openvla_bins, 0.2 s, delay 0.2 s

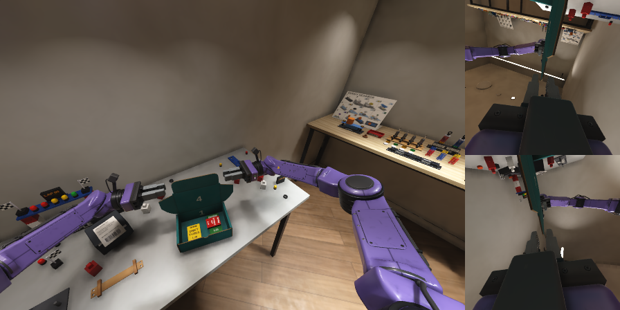R -25 86 650, -95 18 -24, 30 54 -79, 18. L -268 131 587, 95 -18 25, -30 -54 78, 18. Base. Camera 685, 0 -81 -58

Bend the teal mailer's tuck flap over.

121 130 126 128 128 128 49 135 127 130 128 128 128 50 128 128 128
